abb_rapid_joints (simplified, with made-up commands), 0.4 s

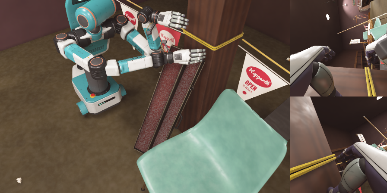R joints 116 -7 -88 66 158 25 -13, 731 349 855, 17 97 -17, 85 -6 52, 74, tips 11 2 121, 21 91 122, 4 91 123, -13 91 119, -27 91 104. L joints 88 14 -5 129 -13 -100 -43, 637 309 969, 57 75 -32, -77 36 -52, 93, tips 15 25 115, 21 -118 110, 3 -119 114, -12 -120 110, -29 -115 88. Torso joints 23. Camera 1444 -438 1583, -59 37 -72, 55 83 -3
T_ROB_R: MoveAbsJ [116.3,-6.5,-87.9,65.8,157.9,24.9,-13.3], v10, fine, tool0;
T_ROB_R: g_MoveTo 74.1;
T_ROB_R: Set_thumb [11.2,1.9,121.0];
T_ROB_R: Set_index [20.8,90.7,122.1];
T_ROB_R: Set_middle [3.8,91.3,122.8];
T_ROB_R: Set_ring [-12.6,91.1,119.5];
T_ROB_R: Set_little [-27.4,90.9,103.6];
T_ROB_L: MoveAbsJ [87.9,14.3,-5.4,129.2,-13.0,-99.9,-43.4], v10, fine, tool0;
T_ROB_L: g_MoveTo 93.1;
T_ROB_L: Set_thumb [14.5,25.1,115.4];
T_ROB_L: Set_index [21.4,-117.9,110.2];
T_ROB_L: Set_middle [3.5,-118.6,114.2];
T_ROB_L: Set_ring [-12.3,-119.8,110.5];
T_ROB_L: Set_little [-28.9,-114.5,88.2];
Set_torso [22.6];

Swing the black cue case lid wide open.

T_ROB_R: MoveAbsJ [120.1,5.9,-89.2,80.5,163.7,27.1,-15.0], v200, fine, tool0;
T_ROB_R: g_MoveTo 90.9;
T_ROB_R: Set_thumb [15.4,-7.1,121.7];
T_ROB_R: Set_index [20.8,100.8,120.1];
T_ROB_R: Set_middle [3.8,101.9,122.8];
T_ROB_R: Set_ring [-12.6,101.0,119.5];
T_ROB_R: Set_little [-28.6,99.7,99.2];
T_ROB_L: Set_thumb [13.9,25.1,115.3];
T_ROB_L: Set_index [20.9,-118.2,110.1];
T_ROB_L: Set_middle [3.5,-118.6,114.1];
T_ROB_L: Set_ring [-12.1,-119.9,110.2];
T_ROB_L: Set_little [-28.6,-114.5,88.3];
